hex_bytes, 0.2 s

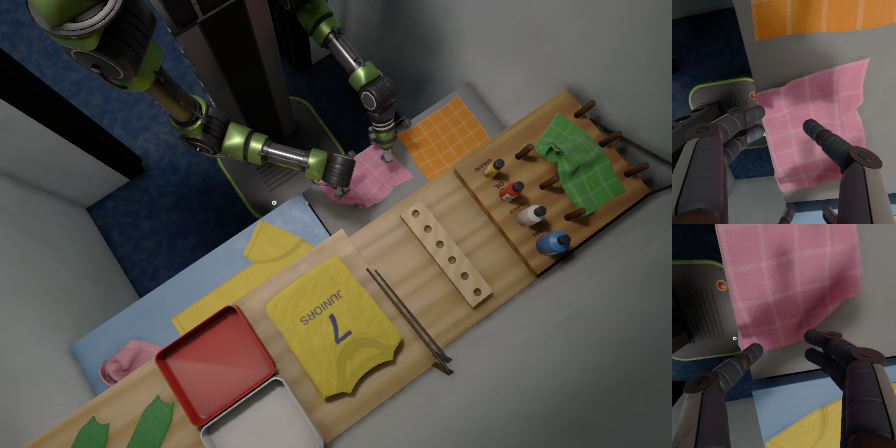R -9 1329 374, 13 98 -12, 59 -17 -79, 45, tips 0 -32 145, 12 30 146, -12 30 146. L 131 1329 490, 0 100 0, 35 0 -94, 42, tips 0 30 145, 12 -29 147, -12 -29 146. Base. Camera 1376, 0 98 19, 100 0 0

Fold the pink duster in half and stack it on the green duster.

80D81687A87A7DC7EEA338008008008008008008008008008158098738118057A4AA6800800800800800800800800800800800800
